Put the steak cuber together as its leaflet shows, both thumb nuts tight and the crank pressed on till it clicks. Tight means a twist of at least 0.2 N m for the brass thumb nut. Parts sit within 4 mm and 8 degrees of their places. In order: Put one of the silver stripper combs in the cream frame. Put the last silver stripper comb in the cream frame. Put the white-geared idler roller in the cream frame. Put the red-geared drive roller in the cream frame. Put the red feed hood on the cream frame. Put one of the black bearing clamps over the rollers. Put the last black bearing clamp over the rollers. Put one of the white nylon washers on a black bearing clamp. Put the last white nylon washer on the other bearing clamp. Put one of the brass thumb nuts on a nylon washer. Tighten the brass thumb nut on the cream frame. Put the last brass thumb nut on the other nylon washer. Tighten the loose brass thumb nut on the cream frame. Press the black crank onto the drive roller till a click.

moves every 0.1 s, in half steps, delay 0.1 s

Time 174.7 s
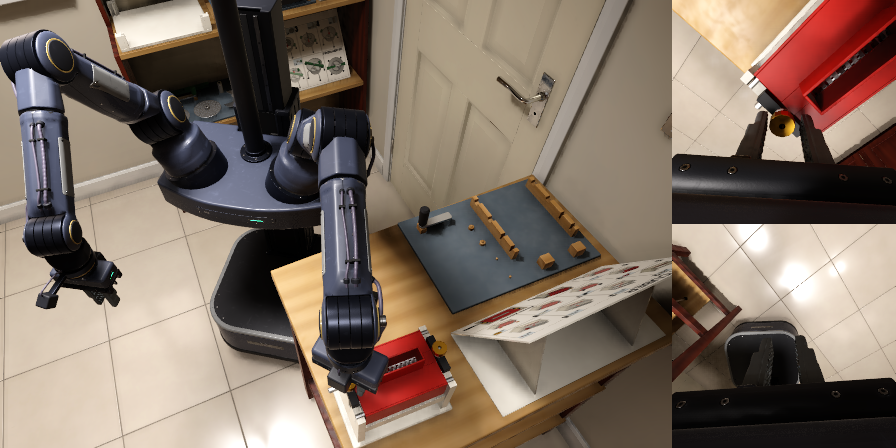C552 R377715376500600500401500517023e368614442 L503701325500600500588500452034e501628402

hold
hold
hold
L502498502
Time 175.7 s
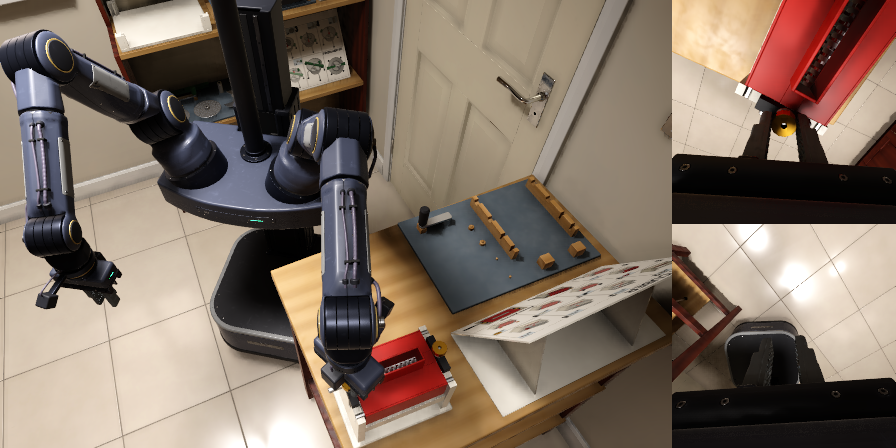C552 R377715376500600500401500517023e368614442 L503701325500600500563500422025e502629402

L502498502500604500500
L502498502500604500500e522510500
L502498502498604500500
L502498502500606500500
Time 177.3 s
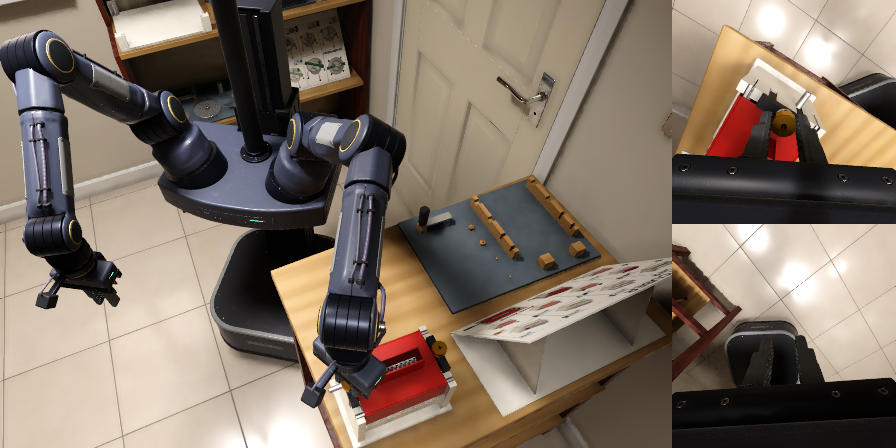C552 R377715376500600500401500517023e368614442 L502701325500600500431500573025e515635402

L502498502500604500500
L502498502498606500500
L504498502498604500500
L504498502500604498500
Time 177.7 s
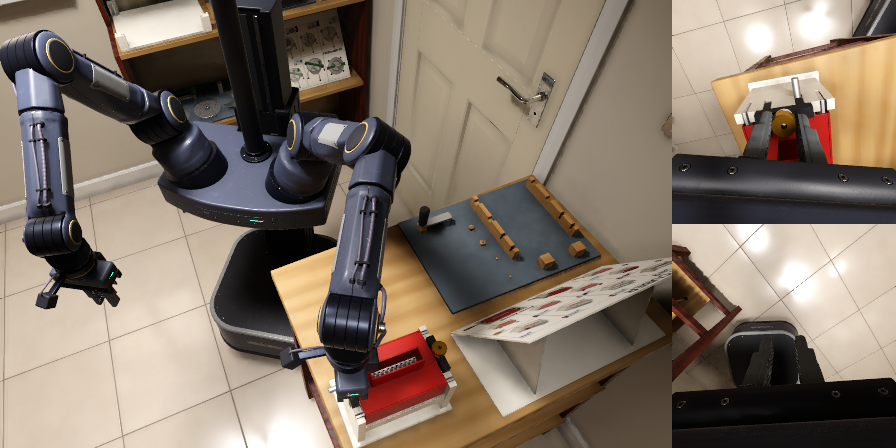C552 R377715376500600500401500517023e368614442 L502701325500600500502500600025e517636402

L504496502500604498500e514516495
L502496502498604500500
L502496502498604500500
L502496502498598500510
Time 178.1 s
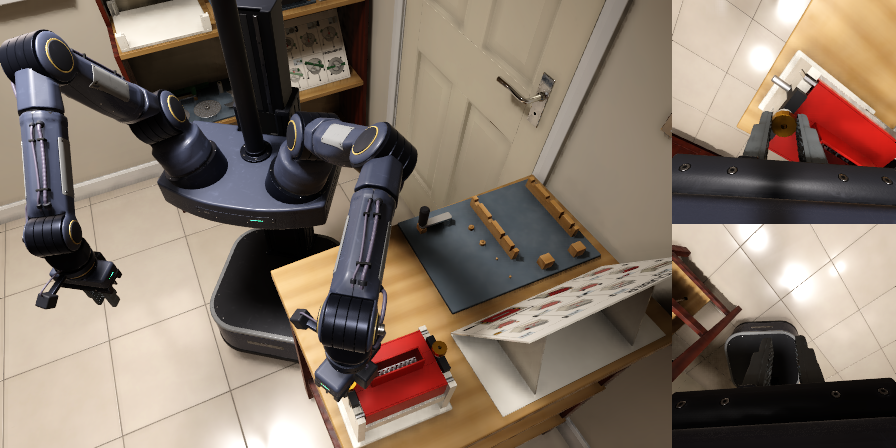C552 R377715376500600500401500517023e368614442 L502701325500600500570500571025e519639401

L502496502498562500509
L502496502500524500500
hold
L500498502498492500500
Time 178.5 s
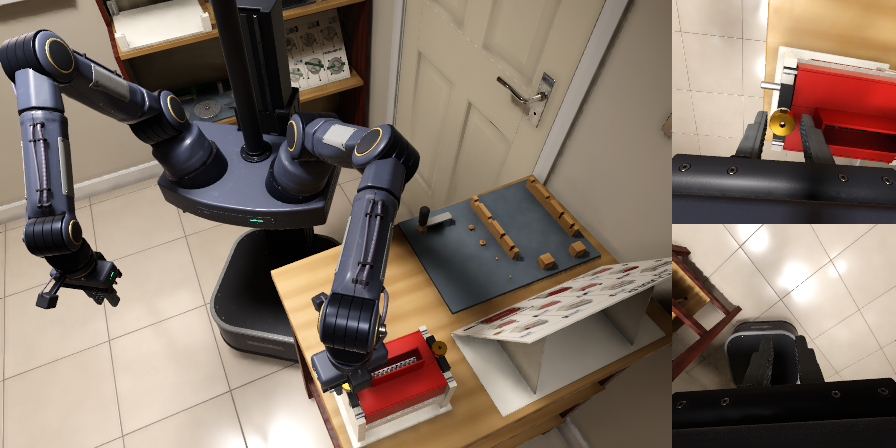C552 R377715376500600500401500517023e368614442 L503700325500600501592500540034e520640401

L498498502498456500500
L498498502500418500500
L498498502500402500500
L498498502500398500500
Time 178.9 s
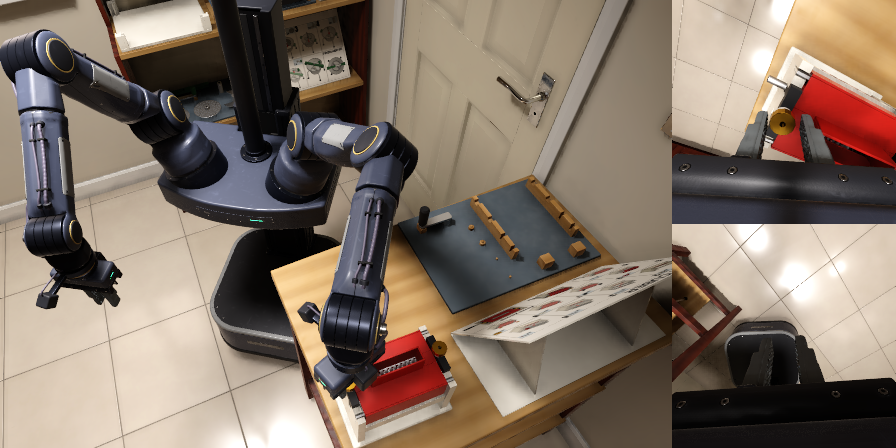C552 R377715376500600500401500517023e368614442 L503701325500600500568500573034e520639402

L498498504500396500500e492498499
L498498502500396500500
L500498502500398500500
L498496502500396500500
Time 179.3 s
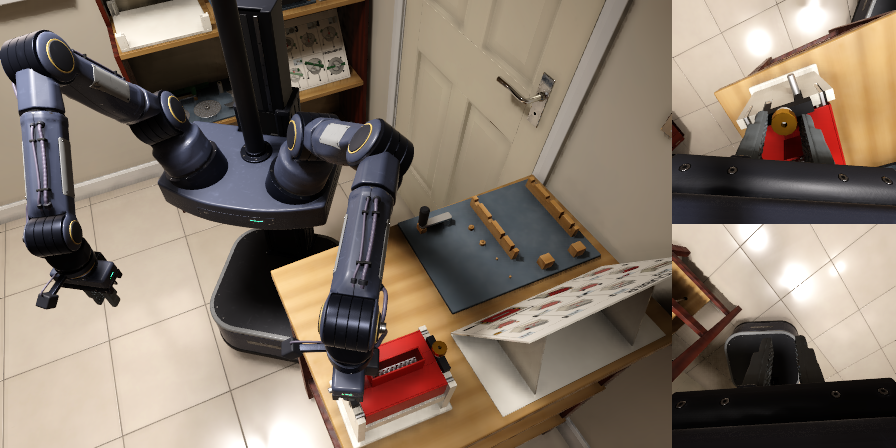C552 R377715376500600500401500517023e368614442 L503701325500600500499500600034e518637402

L500498504500396500500
L498498502500398500500
L500498502500398500500
L498498502500396500500
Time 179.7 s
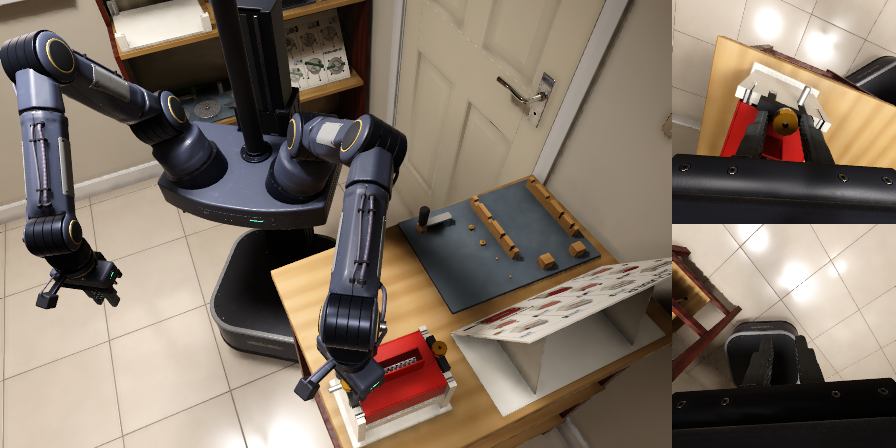C552 R377715376500600500401500517023e368614442 L503701325500600500430500571034e515635402

L500498504500396500500
L498498502500396500500e492498497
L498498502500396500500
L500498502500396500500
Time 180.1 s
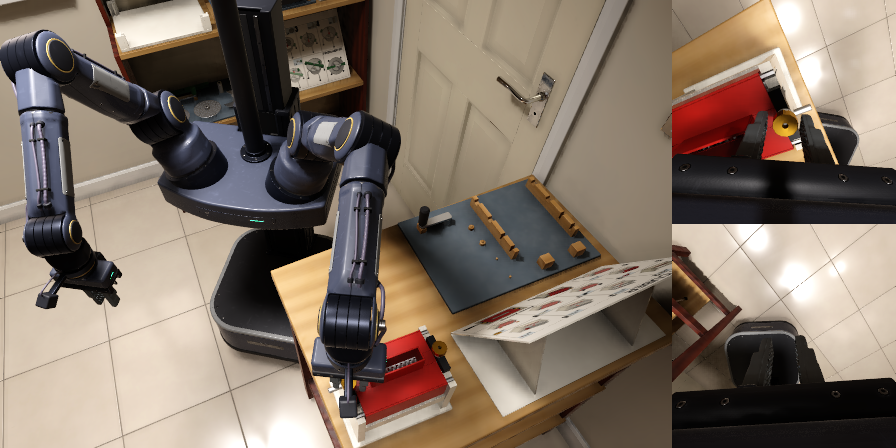C552 R377715376500600500401500517023e368614442 L503701325500600500400500502034e512633403

L500498502500398500500
L498498502500396500500
L498498502500396500500
L498496502500394500500
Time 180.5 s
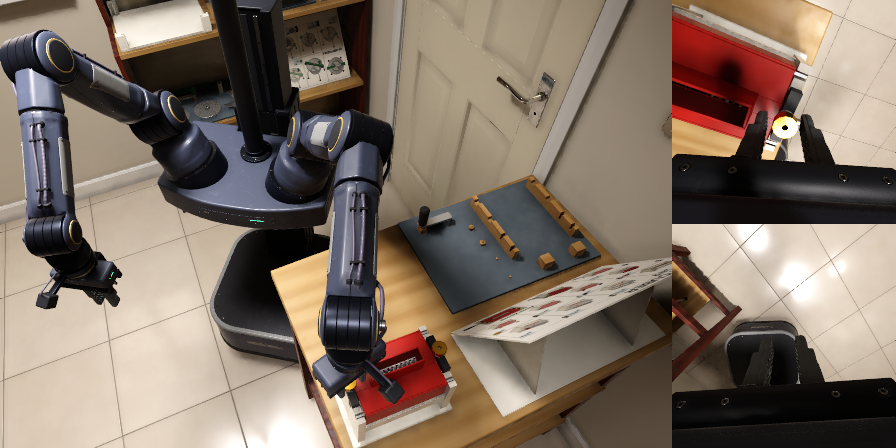C552 R377715376500600500401500517023e368614442 L503701325500600500426500433034e509632402

L500498504500396500500
L500498504498396500500
L500498502498396500500
L498498502500398500500e490500497
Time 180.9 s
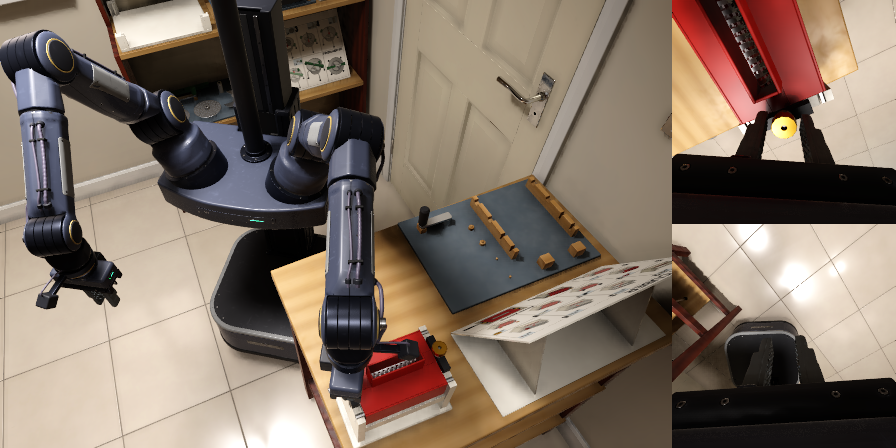C552 R377715376500600500401500517023e368614442 L503701325500600500494500400034e506630403

L498498502500396500500
L498498502500396500500
L498498502500398500500
L500498502500402500500
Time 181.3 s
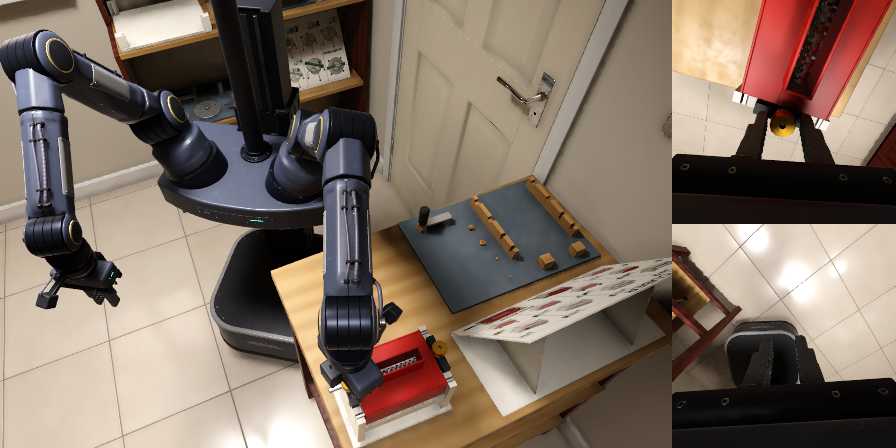C552 R377715376500600500401500517023e368614442 L503701325500600500565500424034e503629402

L500498502500440500500
hold
hold
L498498504498500500466
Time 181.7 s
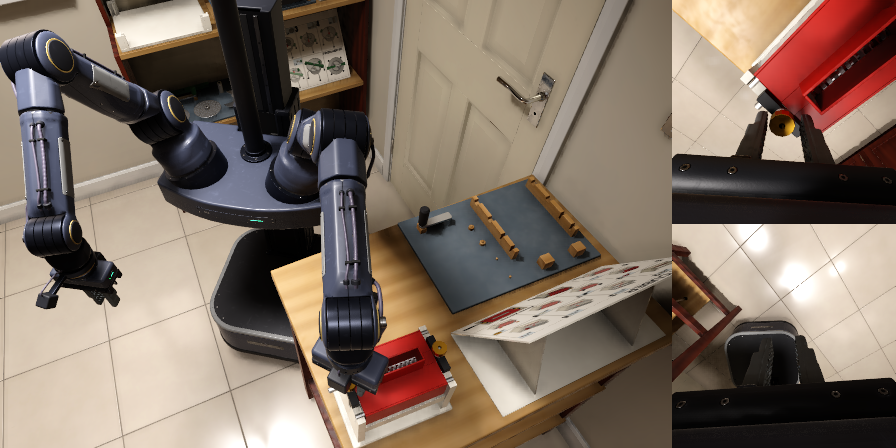C552 R377715376500600500401500517023e368614442 L503701325500600501588500452034e501629402

hold
hold
hold
hold
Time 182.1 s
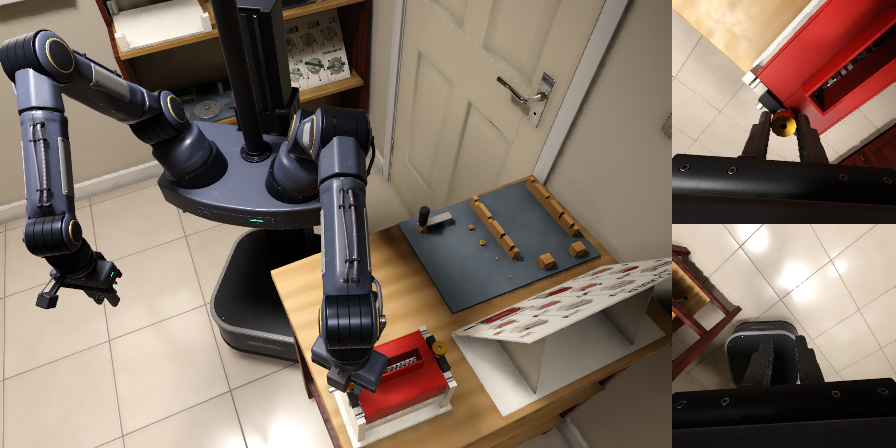C552 R377715376500600500401500517023e368614442 L503701325500600500588500453026e501628403

hold
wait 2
L502498500500544498500
L502498500500586498500
L502498500500604500500
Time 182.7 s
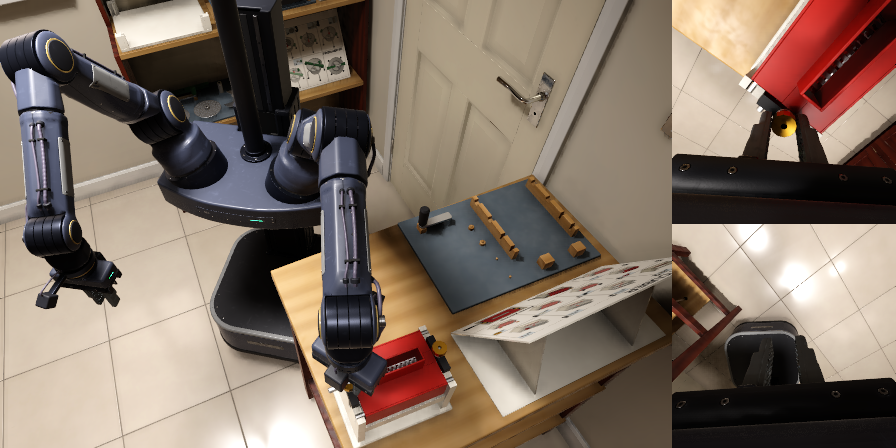C552 R377715376500600500401500517023e368614442 L503701325500600500576500435026e501628402

L502498500500602500500
L502498502498604500500e522510498
L500498502498606500500
L500498502500606500500
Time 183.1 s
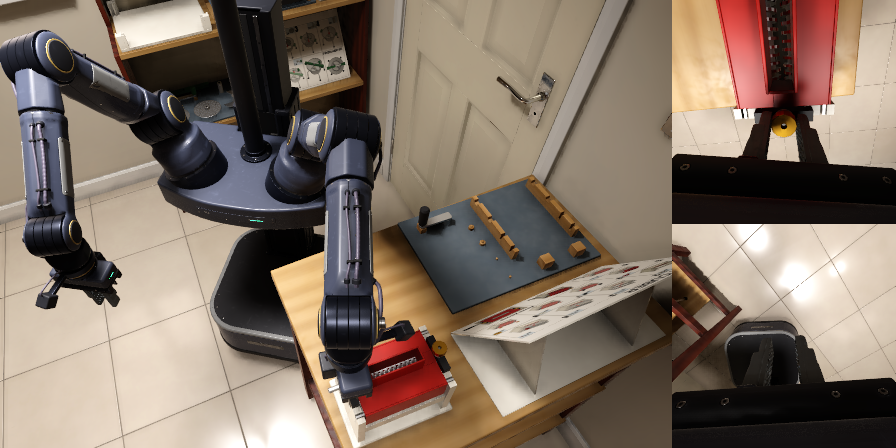C552 R377715376500600500401500517023e368614442 L503701325500600500510500401026e505630402

L500498502500602500500
L500498502500602500500
L500498502500604500500
L502498502500602500500
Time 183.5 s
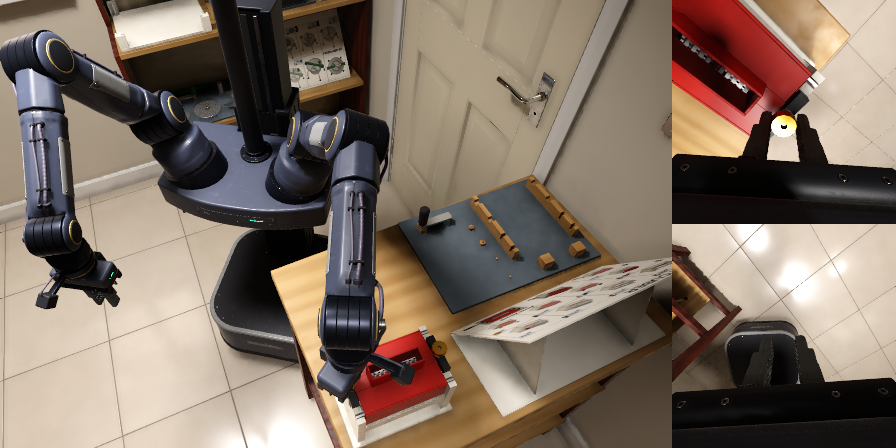C552 R377715376500600500401500517023e368614442 L503701325500600500446500416026e508631402

L502498502500604500500
L502498504500602500500
L502498504498602500500e520510498
L502498504498606500500
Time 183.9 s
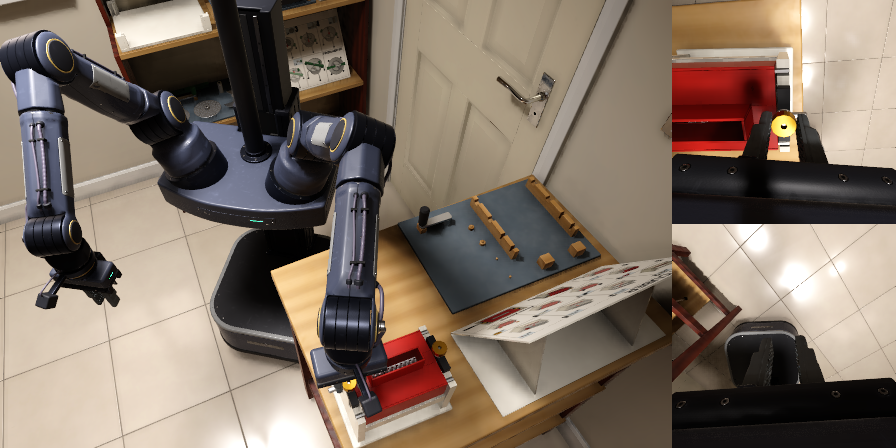C552 R377715376500600500401500517023e368614442 L503701325500600500401500486026e510632402

L502498504500604500500
L502498504500604500500
L502498504500602500500
L504498504500602500500
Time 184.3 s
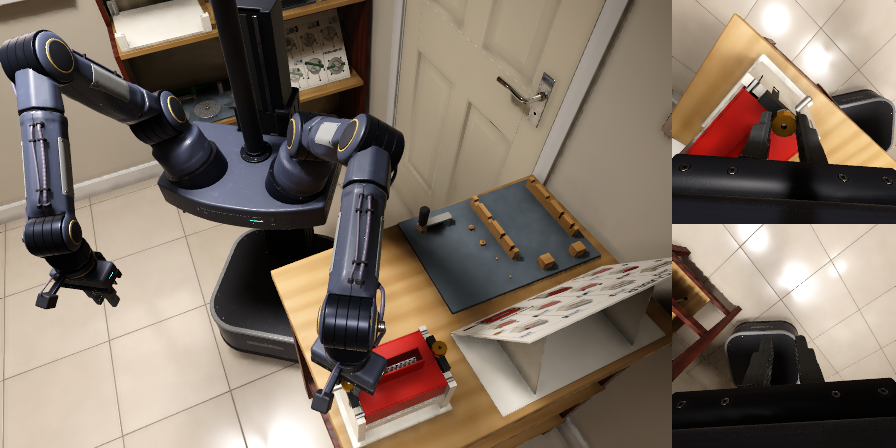C552 R377715376500600500401500517023e368614442 L502701325500600500419500558026e514634402

L504498504500606498500
L504498504500604498500
L504498504500602498500
L504498502500602500500e516518496
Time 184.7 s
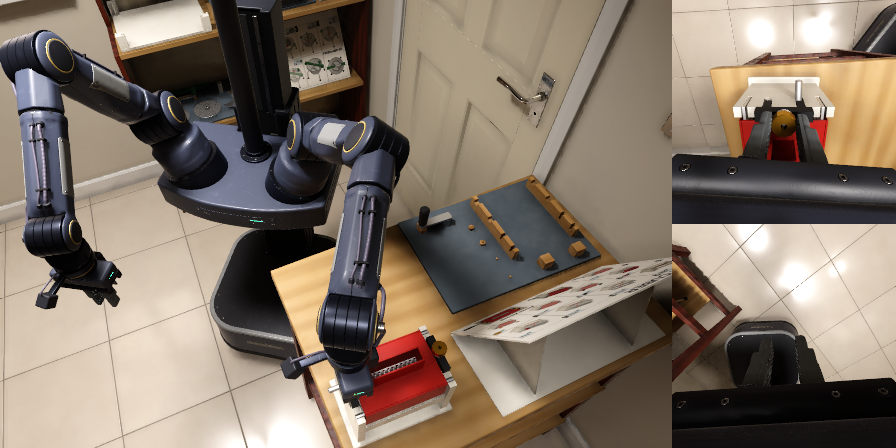C552 R377715376500600500401500517023e368614442 L502701325500600500484500599026e516636402

L504498502500602500500
L504498502498602500500
L504498502498602498500
L504498502498606498500
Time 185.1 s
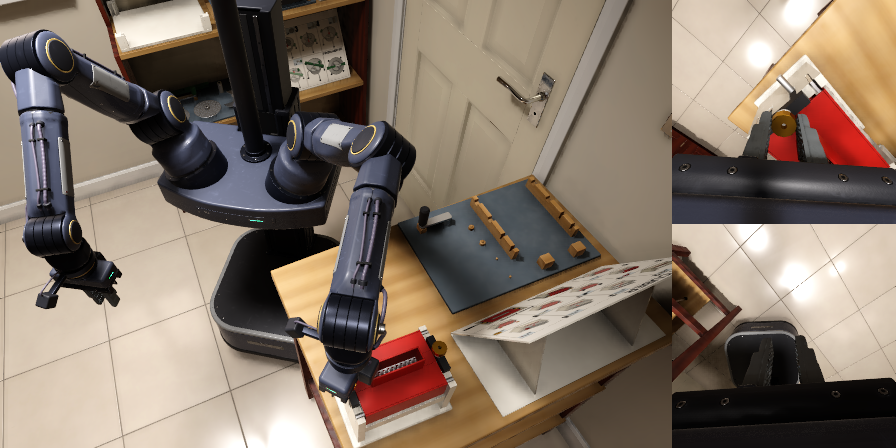C552 R377715376500600500401500517023e368614442 L502701325499600501555500583025e519638402

L504496502498598498510
L504496502500560500508
L504496502500524500500
hold
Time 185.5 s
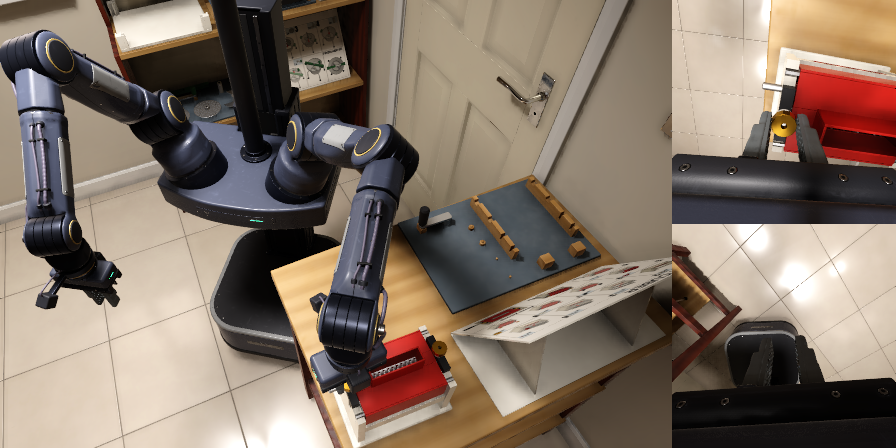C552 R377715376500600500401500517023e368614442 L502701325500600501591500541025e520640401

hold
hold
L496500502498492500500
L498500502500458500500
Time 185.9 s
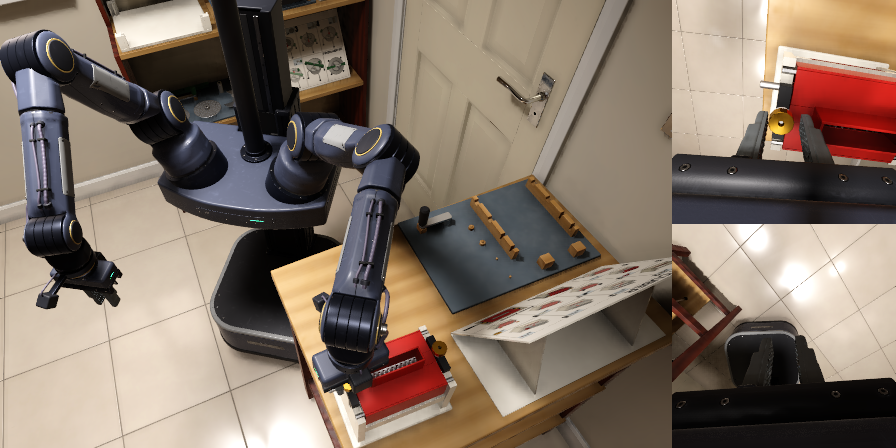C552 R377715376500600500401500517023e368614442 L503701325500600500591500541033e520640401

L500498502500418500500
L498496502500400500500e492496499
L496496502500398500500
L498498502500398500500
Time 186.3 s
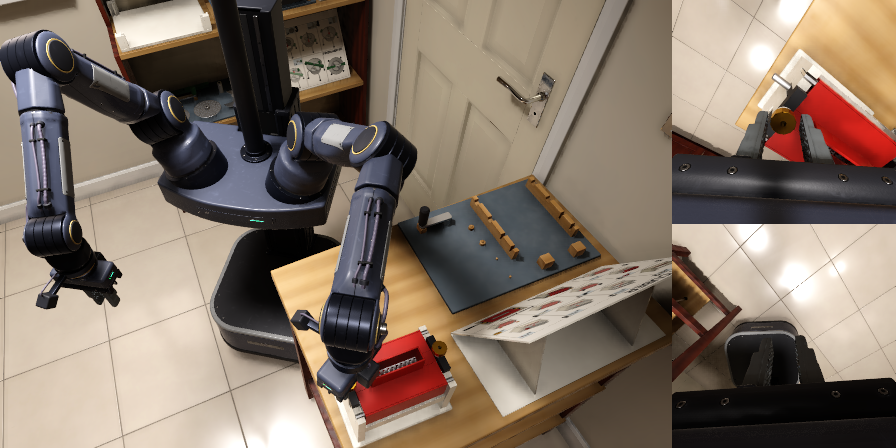C552 R377715376500600500401500517023e368614442 L503701325500600500554500584033e519638402

L500498502500394500500
L500498504500394500500
L498498504500396500500
L498498502500396500500
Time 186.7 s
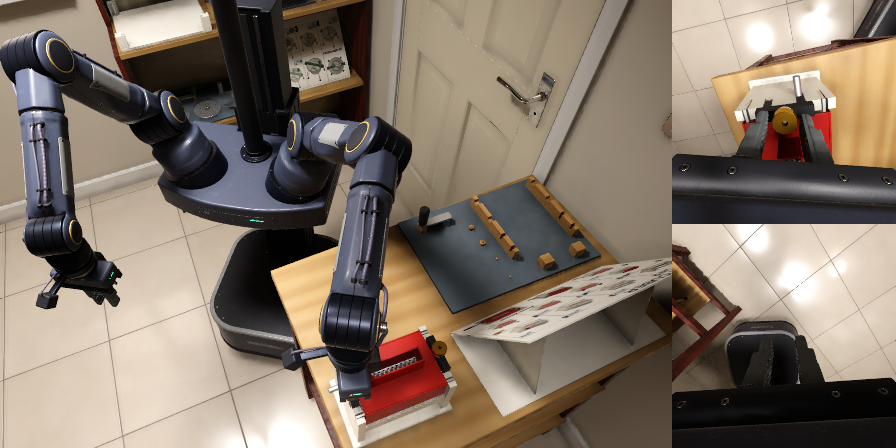C552 R377715376500600500401500517023e368614442 L503701325500600500479500598033e517636402

L498498502500398500500e490498497
L500498502500398500500
L498498502500398500500
L498496502500396500500
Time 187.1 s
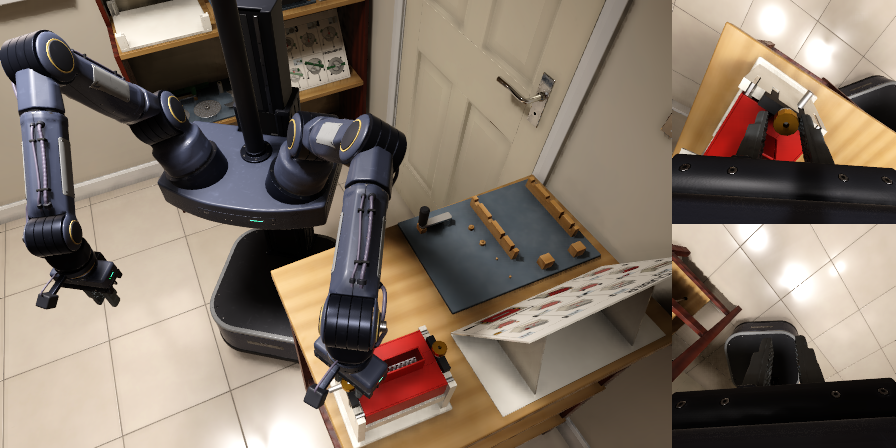C552 R377715376500600500401500517023e368614442 L503701325500600500417500556033e515634402

L498498504500396500500
L498498502500398500500
L500498502500396500500
L500498502500396500500e492498497
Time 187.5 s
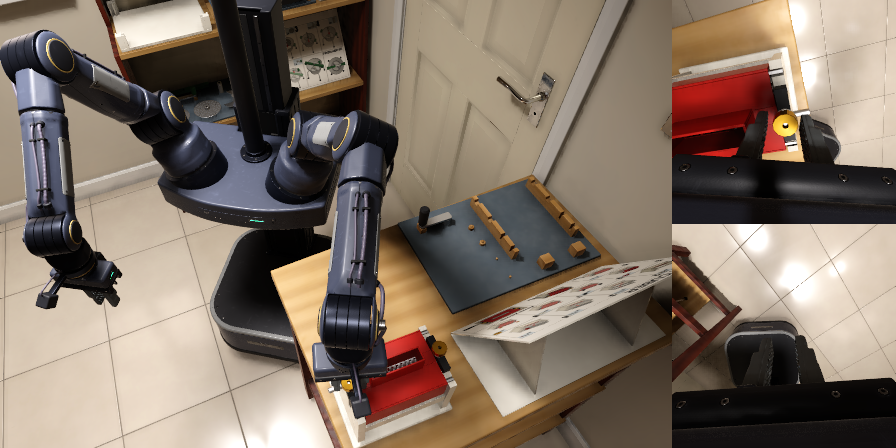C552 R377715376500600500401500517023e368614442 L503701325500600500401500483033e511632403

L500498502500398500500
L500498504500396500500
L498498502500396500500
L498498502500396500500
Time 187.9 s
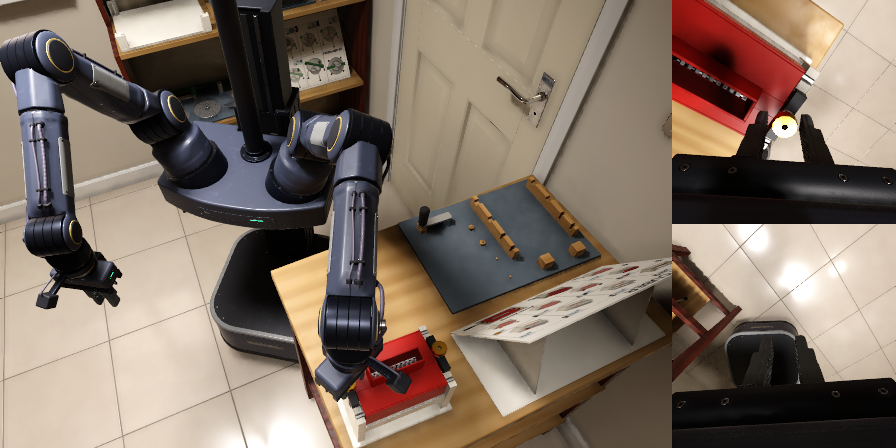C552 R377715376500600500401500517023e368614442 L503701325500600500440501420033e509631402

L498498502500396500500
L500498502498396500500
L498498502498396500500
L498498504500396500500
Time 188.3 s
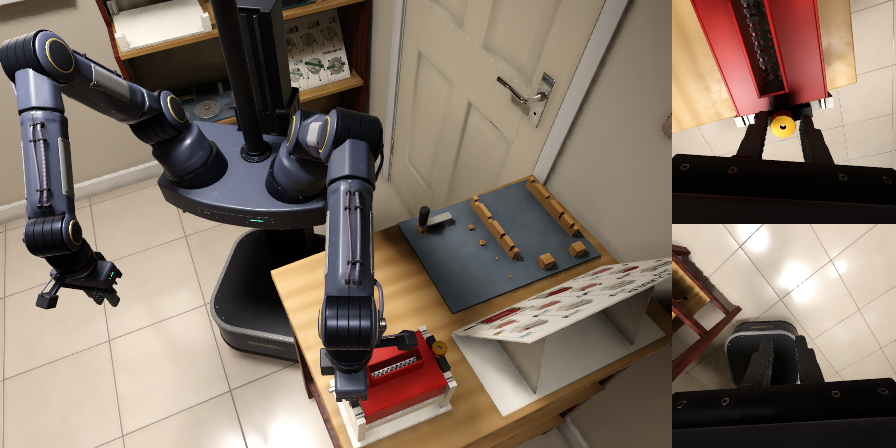C552 R377715376500600500401500517023e368614442 L503701325500600500513500401033e505630402

L498498504500398500500
L500498502500396500500e490502497
L500498502500404500500
L500498502500438500500
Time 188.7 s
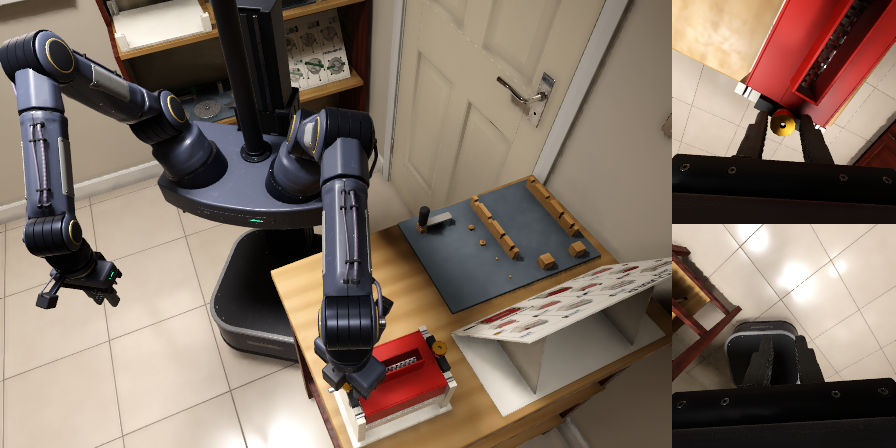C552 R377715376500600500401500517023e368614442 L503701325500600500578500438033e502629402

hold
hold
L498498502500500500466
hold
hold
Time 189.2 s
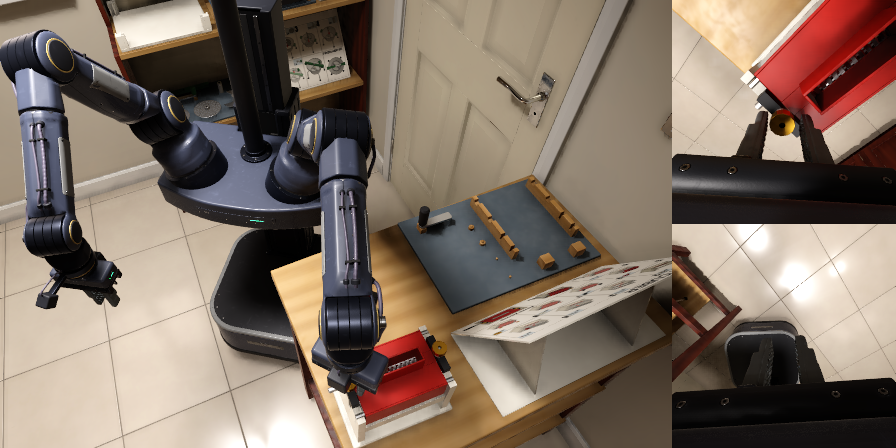C552 R377715376500600500401500517023e368614442 L503701325500600500588500453033e501629402

hold
L502498502
hold
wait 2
L502498502498544500500
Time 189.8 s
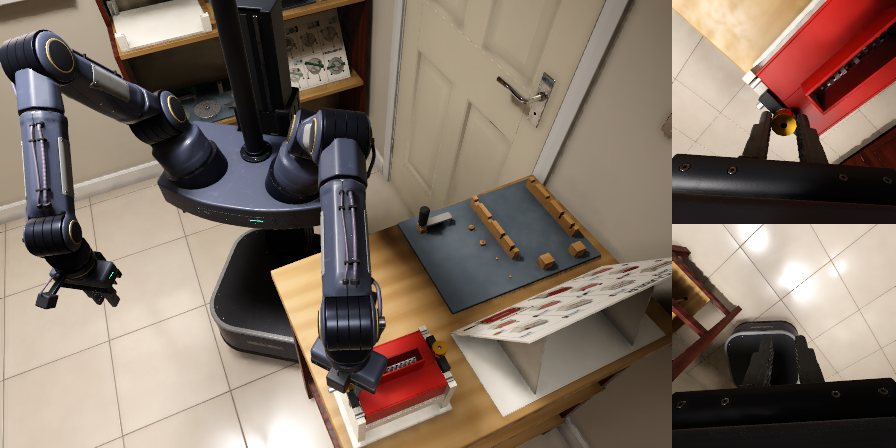C552 R377715376500600500401500517023e368614442 L503701325500600501588501453026e501629402

L502498502498586500500
L502498502498604500500
L502498502500602498500
L502498502500604498500
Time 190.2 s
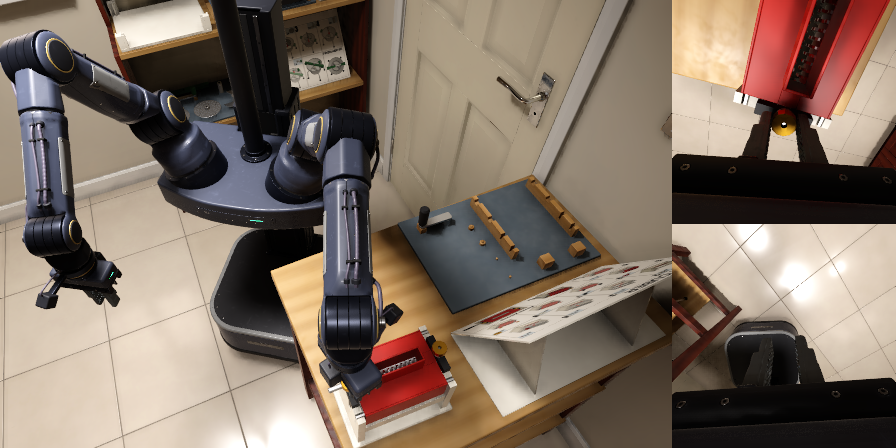C552 R377715376500600500401500517023e368614442 L503701325500600500546501411026e503629402

L502498502498604500500
L502498502498604500500
L502498502500604500500e520512498
L502498502500602500500
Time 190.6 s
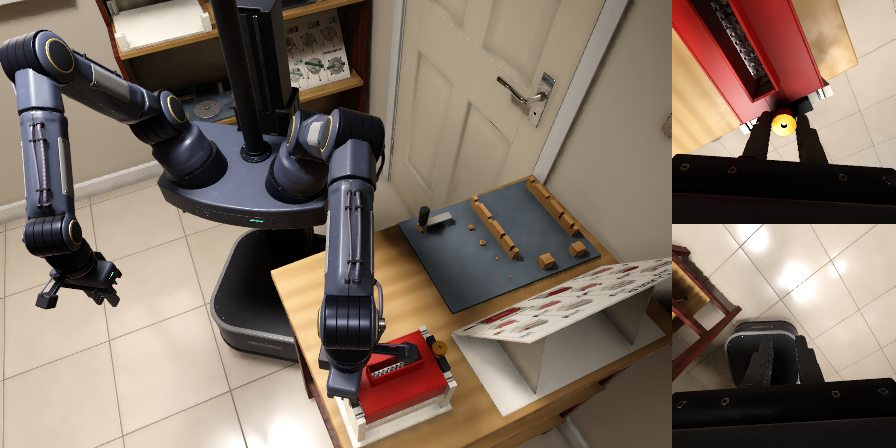C552 R377715376500600500401500517023e368614442 L503701325500600500471500404026e506630403

L502498502500602500500
L502498502498604500500
L502498502498604500500
L502498502500604500500
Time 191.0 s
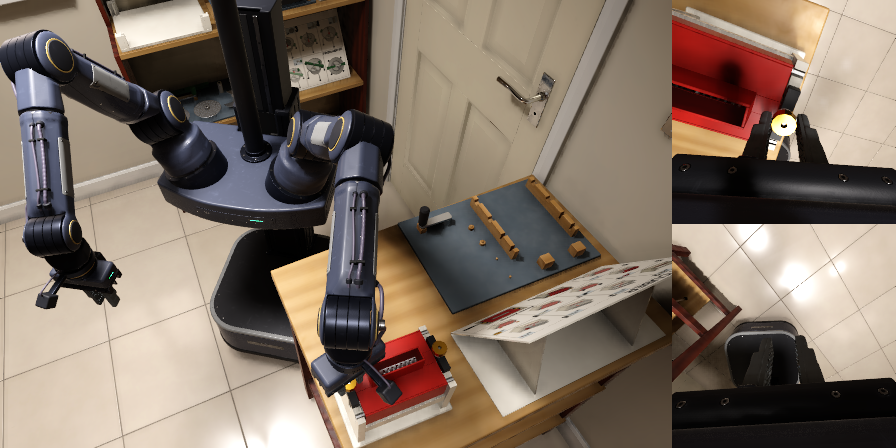C552 R377715376500600500401500517023e368614442 L503701325500600500413500451026e510632402

L502498502500604500500
L502498502498604500500
L502498502498604500500
L502498502500604500500e518516498
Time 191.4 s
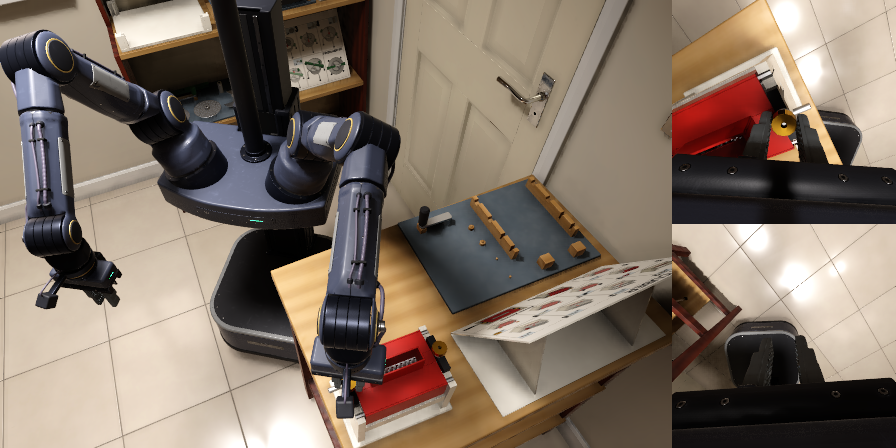C552 R377715376500600500401500517023e368614442 L503701325500600500404500526026e512633402

L502498502500598500500
L502498502500578500500
L502498502500554500500
L502498502500542500500
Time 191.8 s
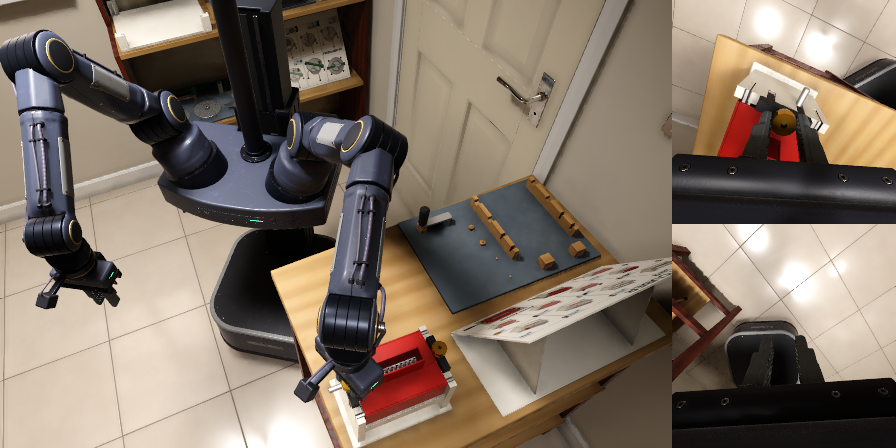C552 R377715376500600500401500517023e368614442 L503701325500600500438500579026e515635402

L502498502500540500500
L502498502500540500500
L502498502498538500500
L502498502498540500500
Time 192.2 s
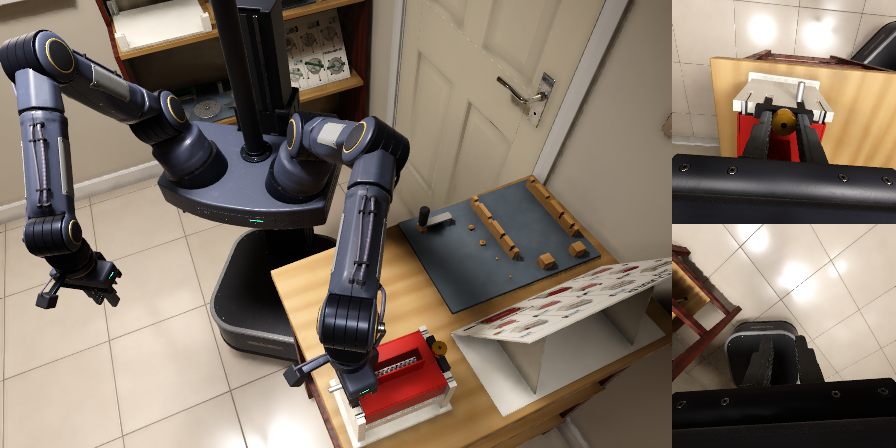C552 R377715376500600500401500517023e368614442 L503701325500600500465500593026e516636402

L502498502500540500500
L502498502500540498500
L502498502500540498500
L502498502500540500500
